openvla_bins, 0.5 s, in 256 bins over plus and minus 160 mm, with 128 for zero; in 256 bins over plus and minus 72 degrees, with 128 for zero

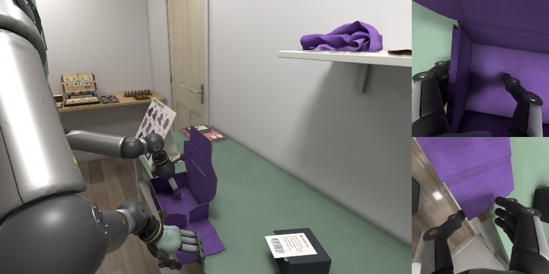R -51 346 709, 53 68 50, 83 -55 -13, 54, tips 0 -37 145, 23 35 147, 0 35 147, -23 35 146. L -132 212 1026, 24 81 53, 46 39 -80, 83, tips 0 51 145, 23 -50 147, 0 -50 147, -23 -50 147. Base. Camera 591, -1 -93 -36

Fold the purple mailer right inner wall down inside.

134 98 120 135 137 134 111 128 127 128 128 128 128 128 128 128 128 128 128 128 128 128 128 128 128 184 128 128 128 128 128 128 128 128 128 128 128 127 128 128 128
